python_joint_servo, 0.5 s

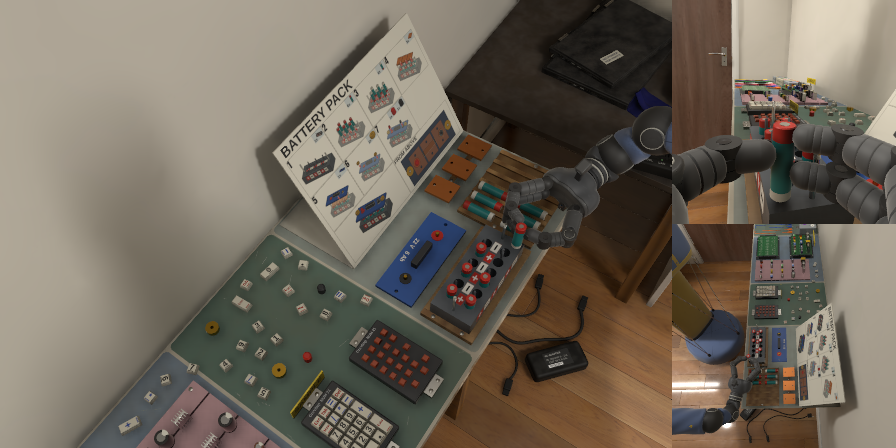R joints 53 51 -79 84 -37 66 119, 693 -156 93, -26 97 0, 97 26 0, 11, tips 0 -18 159, 15 16 160, -15 16 160. Torso joints 769. Base. Camera 227 318 1092, 53 -15 -83, -40 -91 -9
arm.servo_j([0.926, 0.892, -1.373, 1.467, -0.654, 1.158, 2.076])
arm.gripper.move(0.011)
arm.move_thumb(0.000, -0.018, 0.159)
arm.move_index(0.015, 0.016, 0.160)
arm.move_middle(-0.015, 0.016, 0.160)
torso.move(0.769)
base.move(0.000, 0.000, 0.000)

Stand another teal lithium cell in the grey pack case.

arm.servo_j([0.925, 0.890, -1.375, 1.464, -0.653, 1.158, 2.072])
arm.move_thumb(0.000, -0.019, 0.159)
base.move(0.000, 0.000, 0.001)
